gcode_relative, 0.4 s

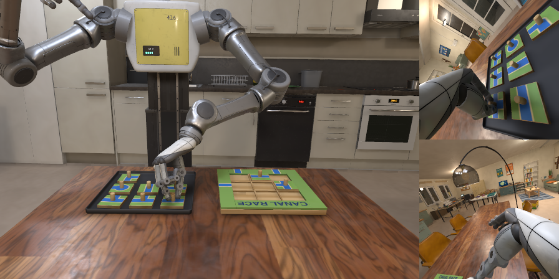R 594 -150 493, 22 75 -62, 98 -18 13, 104, tips 9 -10 133, 25 112 135, 7 113 135, -11 113 131. L 666 77 31, 36 12 -92, -46 89 -6, 1, tips 16 -37 135, 17 -61 137, 7 -47 80, -11 -44 71. Camera 1333 140 351, -97 5 -25, 5 100 1

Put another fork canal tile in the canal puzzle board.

T2 G91 G1 X-1.4 Y4.8 Z15.5 A0.3 B0.3 C0.2 S0.0
T2 M100 (thumb) 0.2 -8.1 -3.5
T2 M100 (index) 1.5 8.0 -5.1
T2 M100 (middle) 0.0 0.0 -4.1
T2 M100 (ring) 0.0 -0.1 -3.6
